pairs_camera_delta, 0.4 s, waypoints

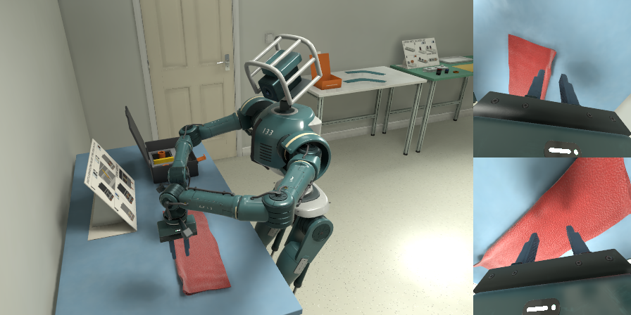R -210 251 1425, 3 89 45, 16 -45 88, 55. L -175 298 1133, 3 89 46, -95 16 -25, 30. Base. Camera 945, -3 -89 -46

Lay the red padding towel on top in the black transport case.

R: position x=+43 y=+18 z=-56 rotation rx=-0.9 ry=-23.5 rz=-11.8 grip=+4 | L: position x=-1 y=+1 z=+0 rotation rx=-0.4 ry=-0.1 rz=+0.1
